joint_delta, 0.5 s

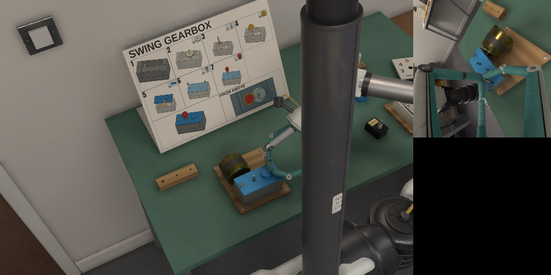R joints 99 81 -94 121 -48 65 -71, 389 -126 75, -13 73 -67, 12 -66 -74, 4, tips 0 -6 167, 9 4 168, -9 4 167. Torso joints 221. Base. Camera -141 218 1055, 57 -22 -79, -44 -89 -7

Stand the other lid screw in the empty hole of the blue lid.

R491506497497498498485498t500500500i498500499m502500499 B500500500
